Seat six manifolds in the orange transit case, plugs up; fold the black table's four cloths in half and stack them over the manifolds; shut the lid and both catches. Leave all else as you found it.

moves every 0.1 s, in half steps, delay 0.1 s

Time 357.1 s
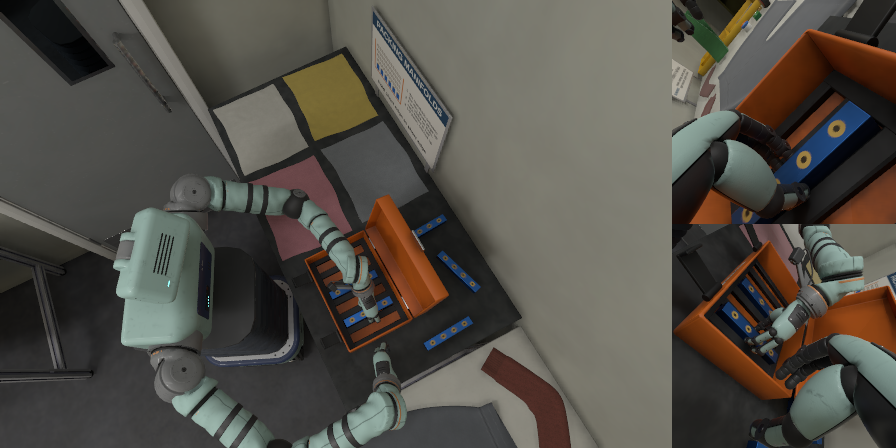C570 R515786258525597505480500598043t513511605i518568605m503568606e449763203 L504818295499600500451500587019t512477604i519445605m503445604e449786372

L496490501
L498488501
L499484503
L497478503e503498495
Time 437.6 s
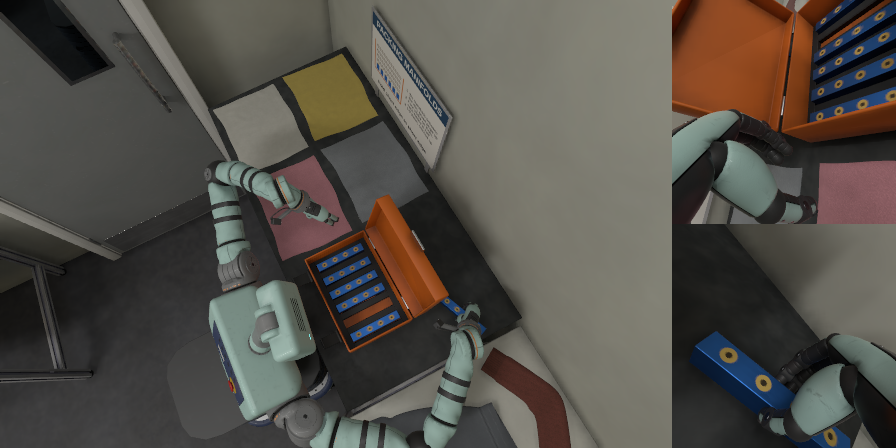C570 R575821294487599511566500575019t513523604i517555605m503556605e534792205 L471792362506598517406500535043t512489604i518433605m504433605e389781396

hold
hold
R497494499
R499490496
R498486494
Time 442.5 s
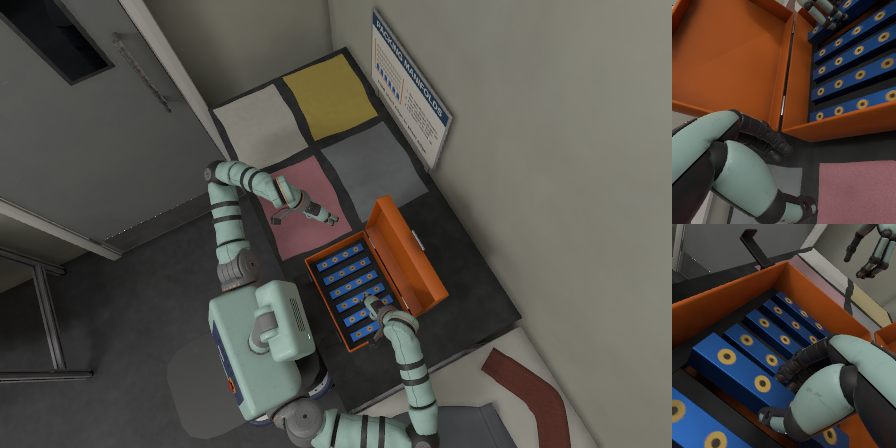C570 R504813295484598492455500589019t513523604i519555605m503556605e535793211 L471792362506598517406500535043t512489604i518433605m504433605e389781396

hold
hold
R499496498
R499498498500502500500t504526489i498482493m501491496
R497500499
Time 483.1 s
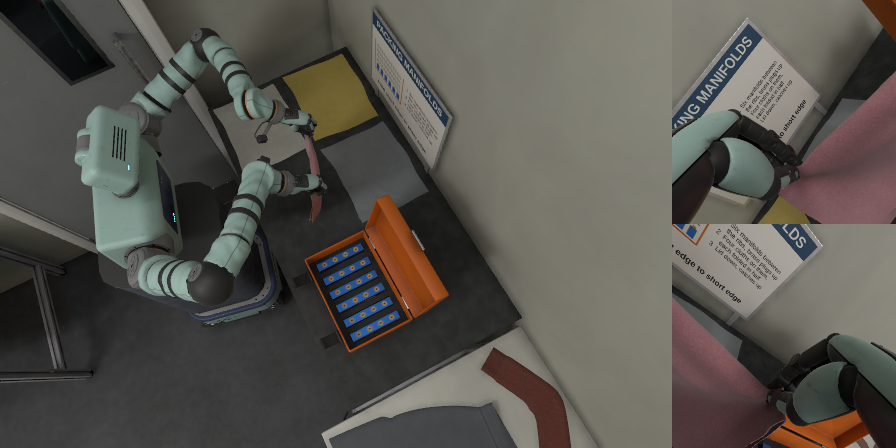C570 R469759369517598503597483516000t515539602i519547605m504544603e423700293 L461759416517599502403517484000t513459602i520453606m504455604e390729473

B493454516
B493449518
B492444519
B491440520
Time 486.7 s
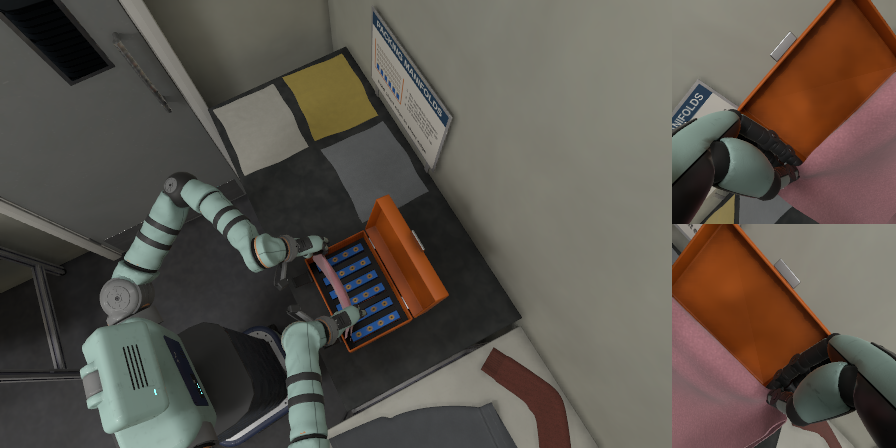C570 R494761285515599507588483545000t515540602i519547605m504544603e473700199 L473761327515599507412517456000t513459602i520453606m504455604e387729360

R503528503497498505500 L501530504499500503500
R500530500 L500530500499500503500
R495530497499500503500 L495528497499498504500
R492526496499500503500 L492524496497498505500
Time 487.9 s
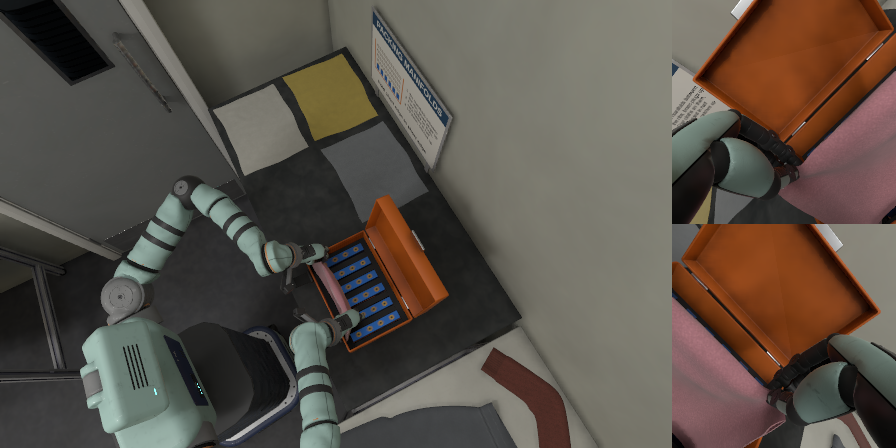C570 R492779284506600503589493546000t515539602i519547605m504545603e478708203 L471779327507600503411508454000t513459602i520453606m504455605e388738361

R511514507499498503500 L512514504499500503500t503480489
R515514506 L513514506499498503500
R515514506499500503500 L513514506499498503500
R515512506499500503500 L513514506499500503500
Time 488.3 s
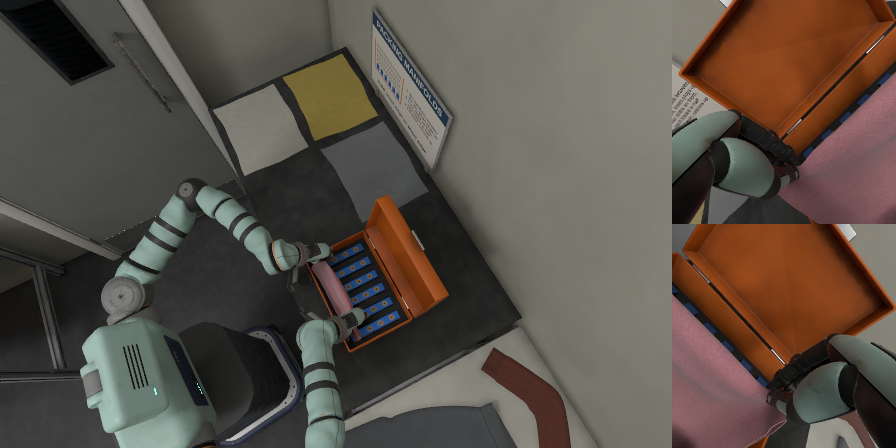C570 R495783286505600502588495546000t515540602i519547605m504545603e479710205 L473783328504600502412505453000t513459602i520453606m504455605e390740361

R515512508499498503500 L513512508499500503500m500508496
R513514508 L513512506499498503500
R513514506501500502500 L513514506
R515514506499500503500 L513514506498500501500
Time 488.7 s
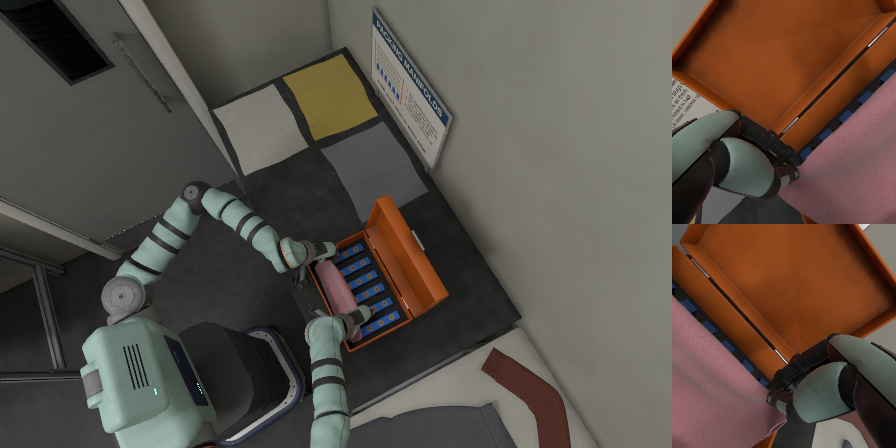C570 R499787288503600501588497547000t515540602i519547605m504545603e480713207 L477787330502600501412502453000t513459602i519453606m503455605e392742360

R515512506499500503500 L513512506499500503500
R511510507499498503500 L511510507
R508506504 L508506504
R505502503 L503502501498500501500
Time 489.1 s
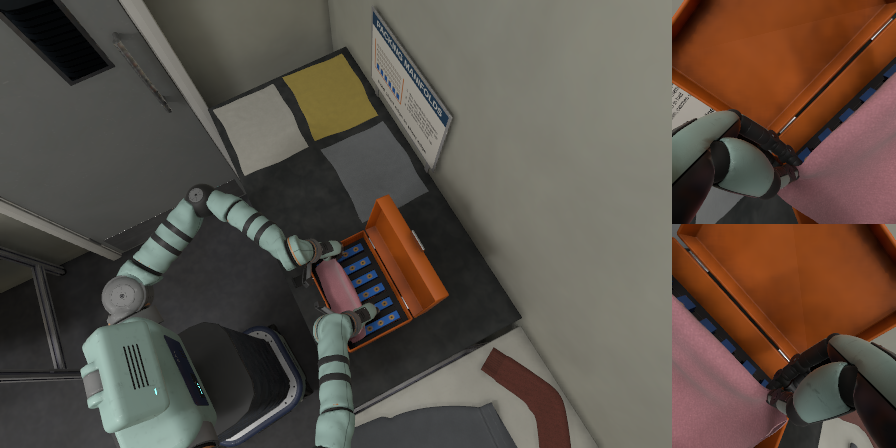C570 R502790289500600500588500548000t515540602i519547605m504545603e482716209 L480790331501600500412501453000t513459602i519453606m503455605e394745359

hold
R497498499 L499498498
hold
hold
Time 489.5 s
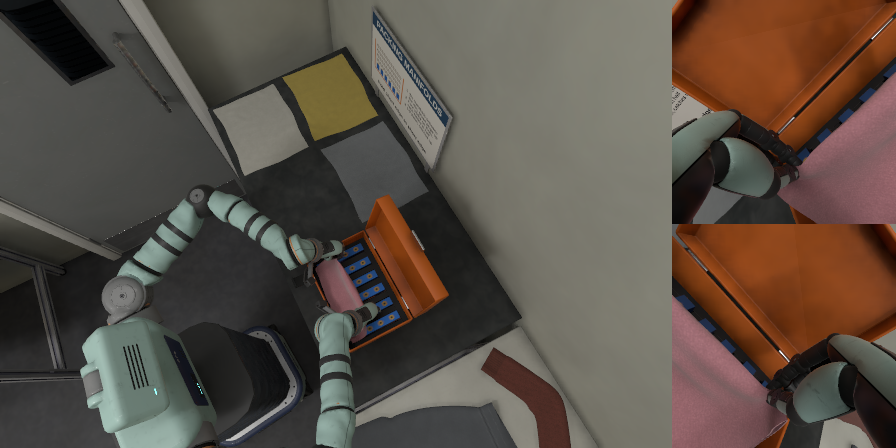C570 R503790290500600500588500548000t515540602i519547605m504545603e482717209 L480791331500600499412500453000t513459602i519453606m503455605e394746358

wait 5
R502500499500502500500 L502498499502498499500
R504504501 L504502501
R509510503501500497500 L508508504504500499500
R513514506503500497500 L513514506503500497500
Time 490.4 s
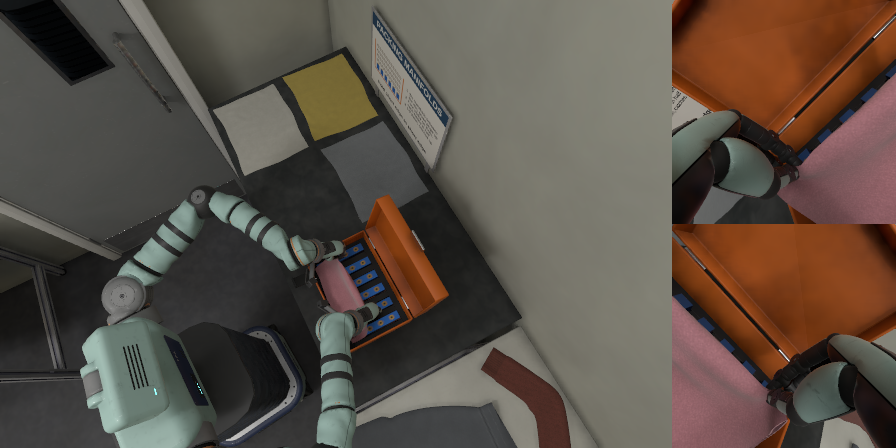C570 R504792290501600500588500547000t515540602i519547605m504545603e482717210 L481792332500600500412501452000t513459602i519453606m503455605e395746358

R515516508503500497500 L515516508503500495500
R517518507503500495500 L515516508503500495500
R517518507503500495500 L515518508503500495500
R518516509503498495500 L517518507503498495500
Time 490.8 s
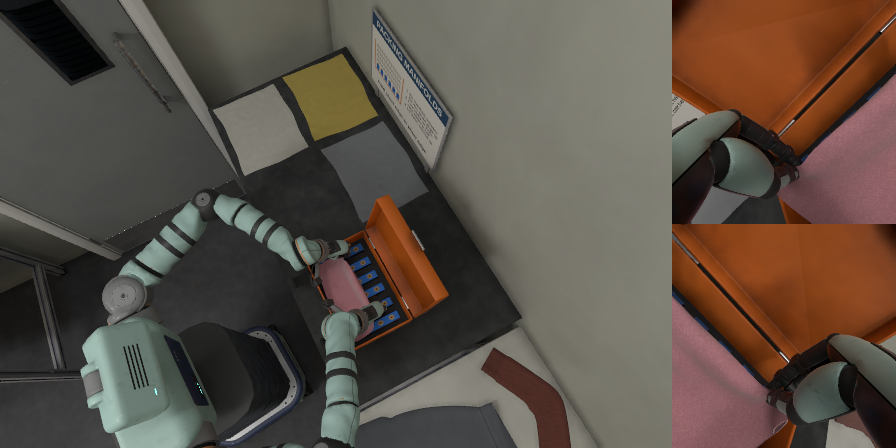C570 R508796292503600502588496547000t515540602i519547605m504545603e483721211 L485796334503600502412504452000t513459602i519453606m503455605e396749357

R518518509503498495500 L517518507503498495500
R517518507503500495500 L517518507503500495500
R517516507503500497500 L516516509503500495500
R515516508503500495500 L515518508503500495500
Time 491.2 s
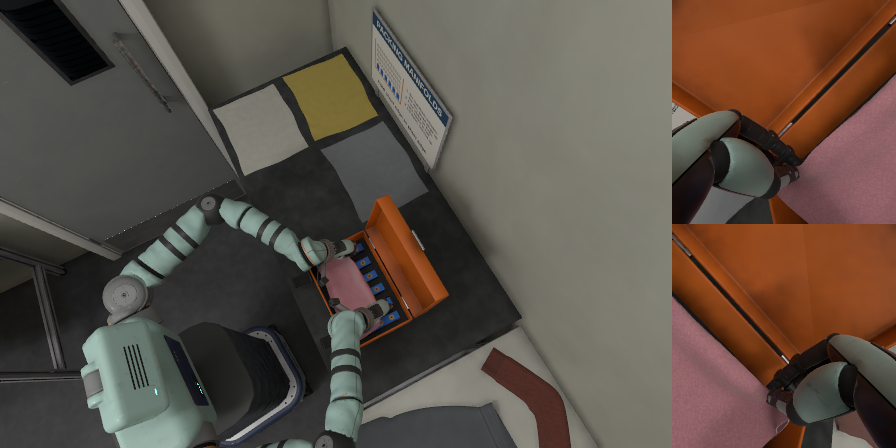C570 R512801294506600503588493547000t515540602i519547605m504544603e484725214 L490801336507600504413508452000t513459602i519453606m503455605e398753355

R513516508503500495500 L513518506503500495500
R511518507503498495500 L510516505503500495500
R508516504503500495500 L508516504503500495500
R505516503503500495500 L505516503503500495500
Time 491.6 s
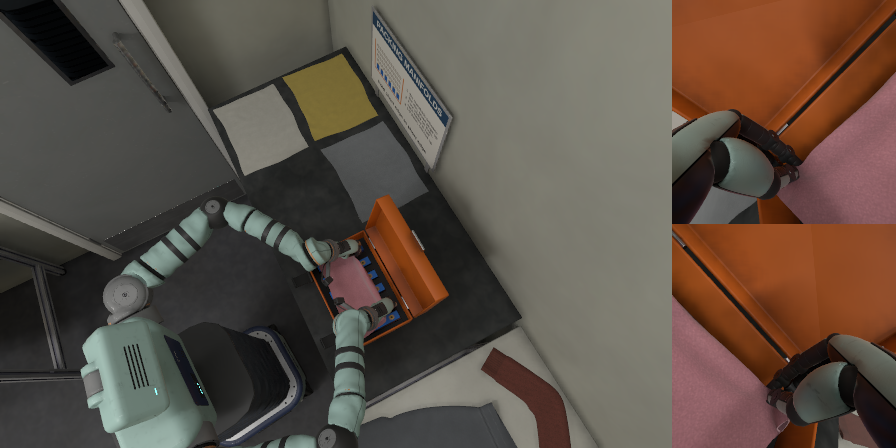C570 R516805296510599505587489548000t515540602i519547605m504544603e485729216 L493805337510599506413511452000t513459602i519453606m503455605e399756354

R505516503504500494500 L504514501503500495500
R504514501504500494500 L504514501503500495500
R504514501 L503516503503498495500
R504514501503500497500 L503514501503498495500
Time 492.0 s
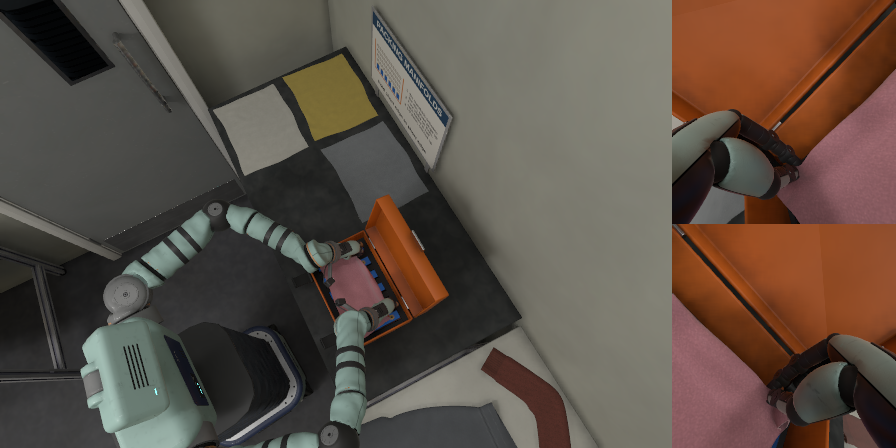C570 R517809297513599507587485547000t514540602i519547605m504545603e485732217 L495809338513599508414515452000t513459602i519453606m503455605e400759353

R503508501 L503508501
R500504500501500497500 L500504500
hold
hold
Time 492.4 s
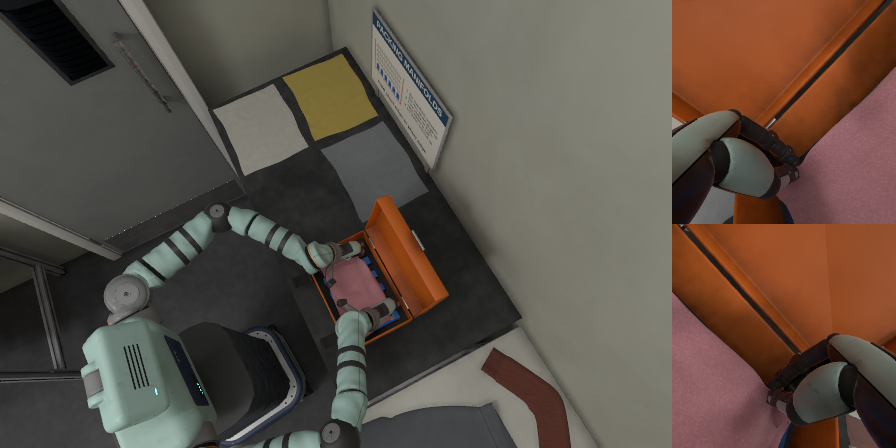C570 R519811297515599509587483547000t514540602i519547605m504545603e486734217 L496812339515599508414517452000t513459602i519453606m503455605e400762353

hold
R497498499
Rt502520489
Rt501511494i498488494m499499499 L498496501502502499500t502489494i497513494m501503497
R497496499499498498500t499494500i499502498m499508501 Lt500507501i498499498m500493500
R497494499t498481503i499511500m499513502 L497494499t500521502i499489499m500488500
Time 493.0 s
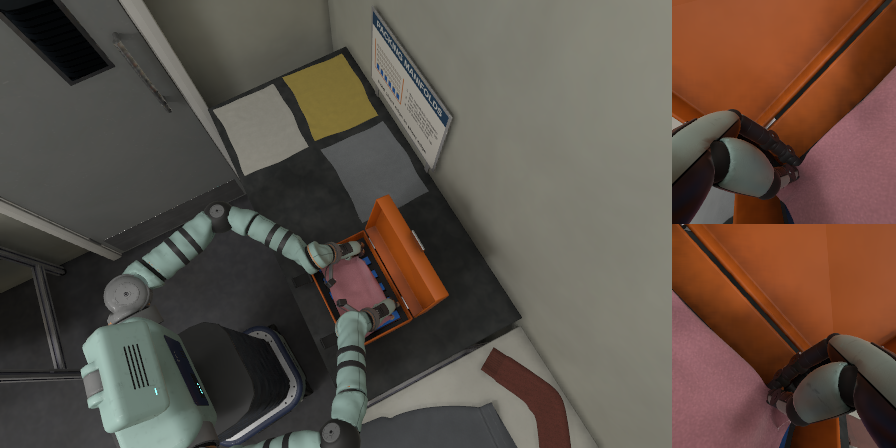C570 R518812297515599509587483547000t514539602i519547605m504545603e486735217 L496811339515598509414517452000t513459602i519452606m503455605e400762353

R497492497t499478503i499513500m500515502 L496492499499500498500t501523503i500488500m500487501
R495488497m500509501 L496486499t501519502
R495482497t500493500i500504500 L495482497t500508500i500496500
R495478497 L494478496t500502500m500499500
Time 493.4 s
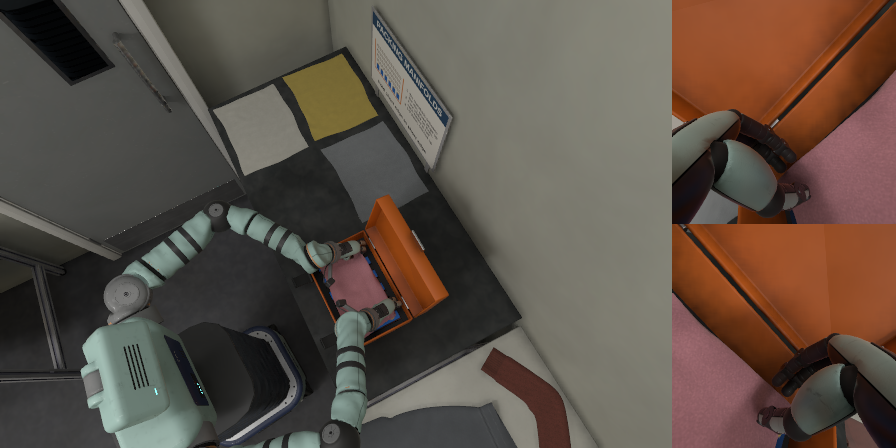C570 R518811297516598508586482548026t513520604i518559605m503559605e486734217 L495810339516598509414518453025t513479604i518441605m503441605e399761354

R492476496 L492474496
R490470495 L490470495
R489466493 L487466494e499478504
R487462492 L485462492
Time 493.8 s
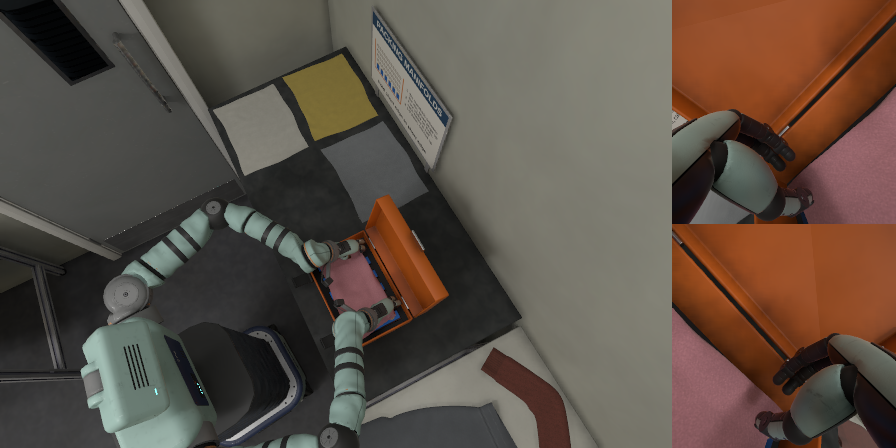C570 R517806296516598508586482548028t513519604i518560605m503560605e485730216 L494805338516598509414518453028t513482604i518440605m503440605e399759355

R482460491 L482458491
R480458492499502503500 L482456489501504502500
R482460489499506503500t500499500i500501500m500501500 L482460489499506503500t500501500i500498500m500498500
R481468487501512502500 L481466487499512503500
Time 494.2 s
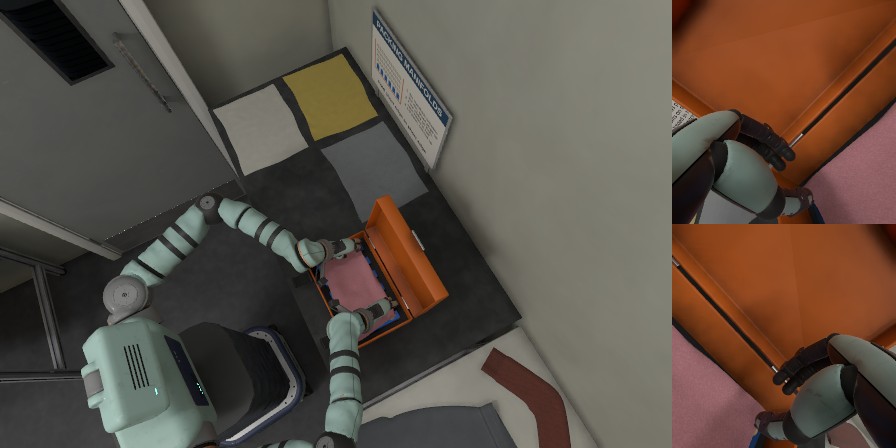C570 R514798295515599508586483547028t513519604i518560605m503560605e484724213 L491797336516598509413518454028t513481604i518440605m503440605e397753357

R480476485501518502500t500498500i500502500m500502500 L481472487499520504500t500503500i500497500m500497500
R480484484499524503500 L483480487499526504500
R480490484499528504500t500497500i500503500m500503500 L483484487499528504500t500503500i500497500m500497500
R480494484499532504500 L482486485500530506500t500503500i500497500m500497500
